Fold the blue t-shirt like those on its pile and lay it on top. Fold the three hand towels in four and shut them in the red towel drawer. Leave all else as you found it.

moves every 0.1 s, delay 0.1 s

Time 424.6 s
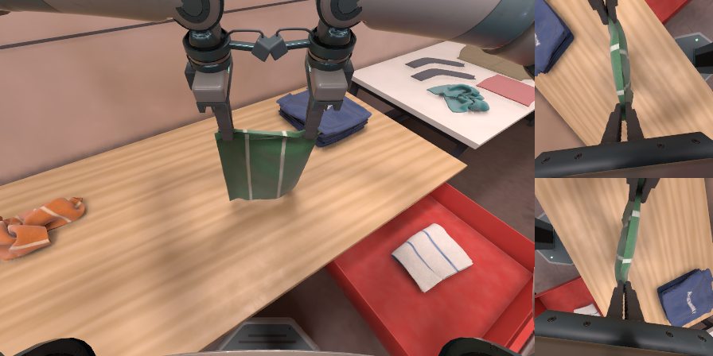C550 R524579351500599516499484599004e607524329 L478579350500598517501517402010e395507323 E500550

B497503411
B497503410
B497502411
B498502412
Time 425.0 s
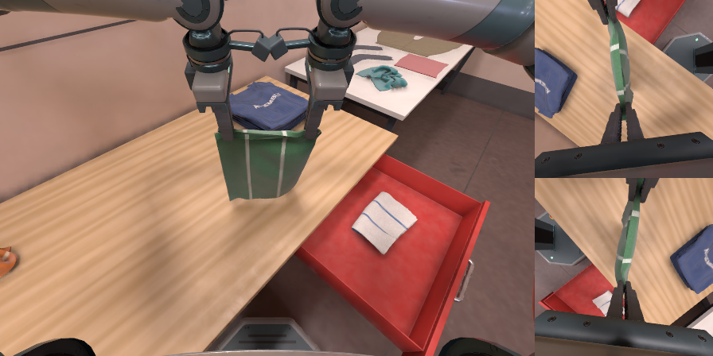C550 R524579351500599516499484599004e607524329 L478579350500598517501517402010e395507323 E500550

B498502414
B498503415
B497502418
B497502421
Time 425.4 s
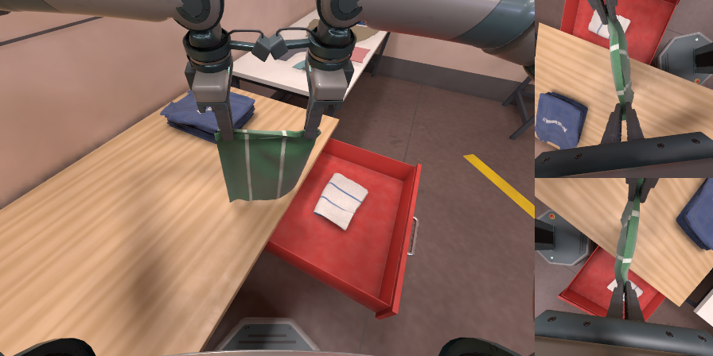C550 R524579351500599516499484599005e607524329 L478579350500598517501517402010e395507323 E500550

B498502426
B498502430
B498502434
B498501440
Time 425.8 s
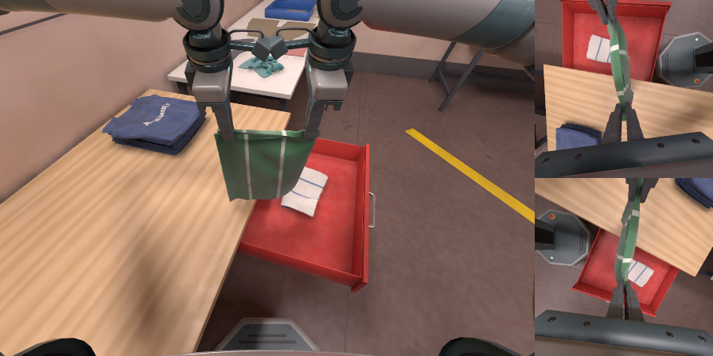C550 R524579351500599517499484599005e607524329 L478579350500598518500518402010e395507323 E500550

B499501445
B499501452
B498502458
B498501464
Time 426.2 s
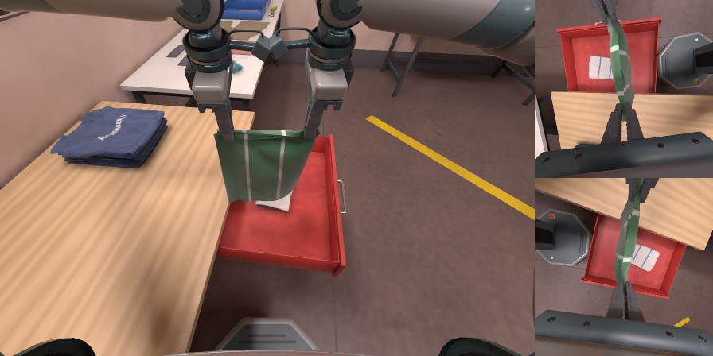C550 R524579351500599516499484599005e607524329 L478579350500598517500517402010e395507323 E500550

B499501471
B500500478
B500500486
B500500493
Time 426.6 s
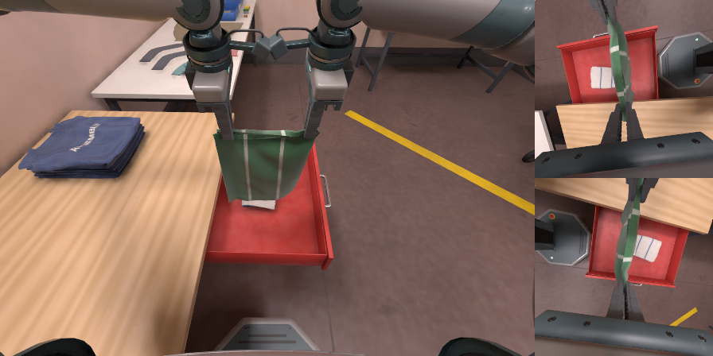C550 R524579351500599517499483599005e607524329 L478579350500598518500518402010e395507323 E500550

hold
hold
hold
hold
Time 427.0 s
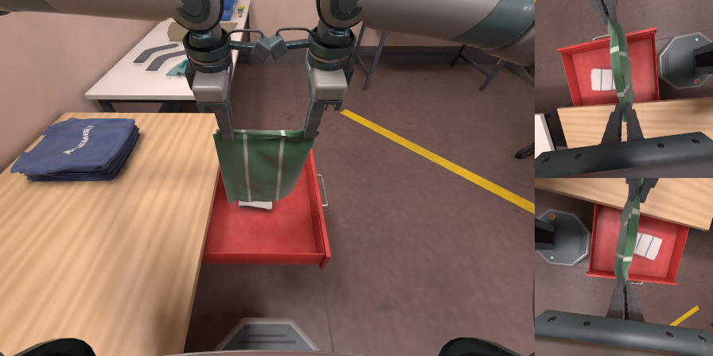C550 R524579351500599516499484599005e607524329 L478579350500598517501517402010e395507323 E500550

hold
hold
hold
hold
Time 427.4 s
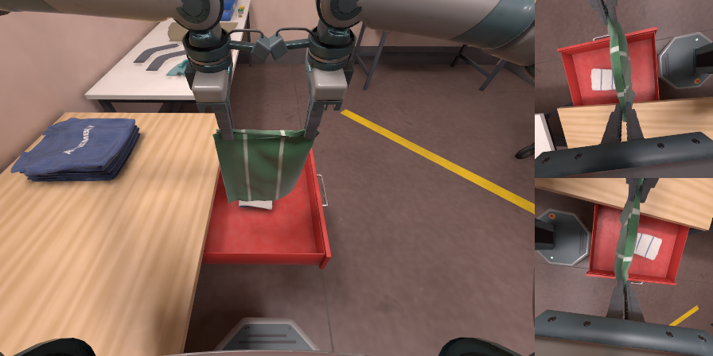C550 R524579351500599516499484599005e607524329 L478579350500598518501518402010e395507323 E500550

hold
hold
hold
R500501503501500500500 L500501503
R500504508 L500503508
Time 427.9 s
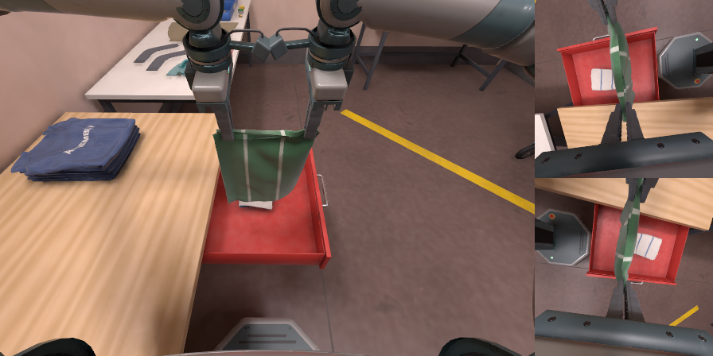C550 R524579351500599516499484599005e607524329 L478579350500598518501518402010e395507323 E500550

R500507514502500501500 L500506515501500500500
R500510519 L500508520
R501512523502501500500 L500512524502500500500
R501515526502502500500 L500515527
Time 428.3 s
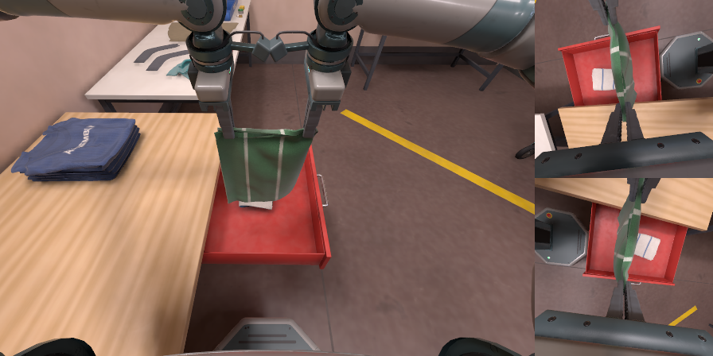C550 R524581355500598518499482598005e607526330 L478581354500598518501518402010e396509324 E500550

R500517527 L500518528502501500500
R500519528502501500500 L500520529
R500521527502501500500 L500521528502501500500
R501523526502501500500 L500522527e507515509
